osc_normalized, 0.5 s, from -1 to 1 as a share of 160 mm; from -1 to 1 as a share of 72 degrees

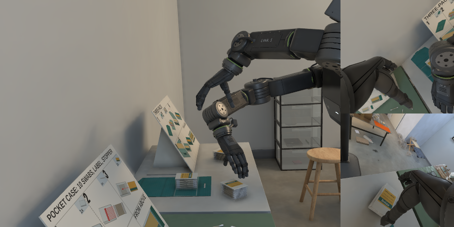R 475 147 91, 4 -6 -100, -58 81 -7, 81, tips 13 -16 101, 18 93 101, 4 94 103, -10 95 100, -24 92 83. L 526 216 325, 0 0 -100, -100 0 0, 81, tips 13 10 103, 18 -89 104, 3 -90 105, -11 -90 102, -24 -88 86. Base. Camera 489 1341 532, 16 -97 -19, -99 -15 -7

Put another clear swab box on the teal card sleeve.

[-0.002, -0.007, -0.346, 0.000, 0.000, 0.000, -1.00, 0.000, 0.000, 0.000, 0.000, 0.000, 0.000, 0.000, 0.000, 0.000, 0.000, 0.000, 0.000, 0.000, 0.000, 0.000, 0.000, 0.000, 0.000, 0.000, 0.000, 0.000, -1.00, 0.000, 0.000, 0.000, 0.000, 0.000, 0.000, 0.000, 0.000, 0.000, 0.000, 0.000, 0.000, 0.000, 0.000, 0.000, 0.000, 0.000, 0.000]
